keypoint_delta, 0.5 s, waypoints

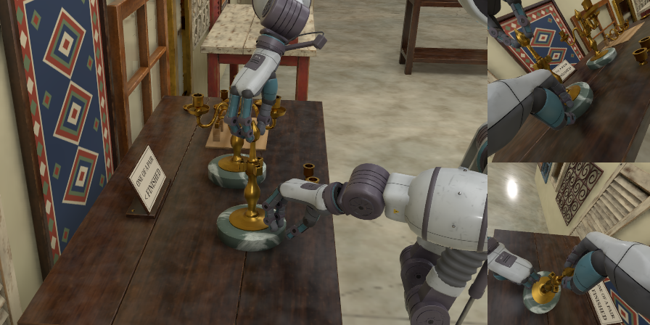R 27 483 1188, 1 100 0, -70 1 -72, 20, tips 21 38 153, 30 79 155, 6 77 154. L 98 693 1137, -32 92 22, 74 39 -55, 14, tips 21 -41 153, 30 -75 155, 6 -75 155. Camera 741, 0 43 90, 100 -1 0

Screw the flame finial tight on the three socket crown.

R501498497494500469499499531t502515496i499491497m500495498 L499510500501500501508505496t500500500i500500500m500503501
